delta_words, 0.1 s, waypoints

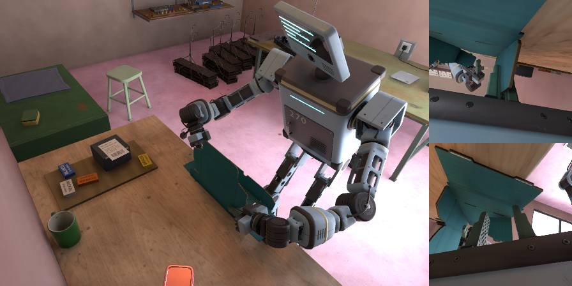R 16 840 924, 40 74 -54, 40 39 83, 41. L 109 830 656, -58 40 71, -78 -1 -63, 2. Base. Camera 1772, 3 63 78, 100 -5 0

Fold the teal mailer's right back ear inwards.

R left 49 up 3 near 13 tipnear 16 ccw 23 tipleft 17 close 29 L down 7 away 3 tipright 1 close 2 B500500500
